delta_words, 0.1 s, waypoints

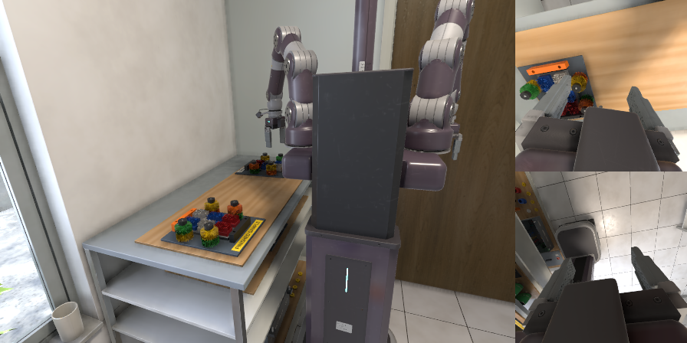R 675 303 1003, 0 100 0, 93 0 -38, 94. L 74 280 1278, 0 100 0, -68 0 -73, 94. Base. Camera 494, -2 31 95, 100 5 0

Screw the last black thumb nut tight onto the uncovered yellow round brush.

done
